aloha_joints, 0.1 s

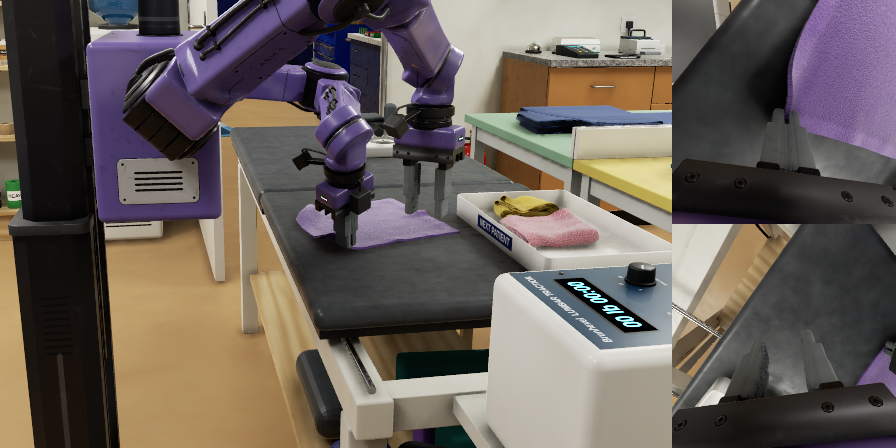R joints 137 36 47 116 -38 -78 31, 433 -141 131, 0 0 -100, -78 63 0, 36. L joints 83 20 83 118 -55 -132 91, 350 54 26, 9 33 -94, 81 52 26, 3. Torso joints 597. Base. Camera 93 -1260 439, 17 95 -28, 98 -18 1
[1.450, 0.353, 1.448, 2.054, -0.952, -2.302, 1.585, 0.03, 2.385, 0.623, 0.821, 2.033, -0.660, -1.369, 0.539, 0.39, 0.597, 0.000, 0.000, 0.000]

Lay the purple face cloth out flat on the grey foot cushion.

[1.449, 0.355, 1.449, 2.054, -0.954, -2.302, 1.583, 0.01, 2.386, 0.622, 0.821, 2.033, -0.658, -1.370, 0.540, 0.39, 0.597, 0.002, 0.000, -0.063]
